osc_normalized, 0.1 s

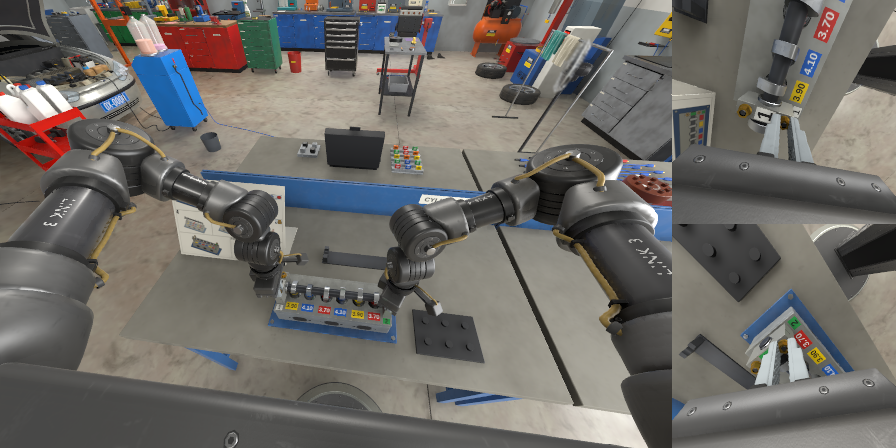R 380 -113 142, 0 0 -100, -88 48 0, 12. L 387 200 143, 0 0 -100, -100 -8 0, 12. Base. Camera 129 7 738, 66 7 -75, 11 -99 0

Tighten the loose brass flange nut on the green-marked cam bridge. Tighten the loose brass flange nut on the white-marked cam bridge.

[0.000, 0.000, 0.000, 0.000, 0.000, 0.000, 0.87, 0.000, 0.000, 0.000, 0.000, 0.000, 0.000, 0.89, 0.000, 0.000, 0.000]
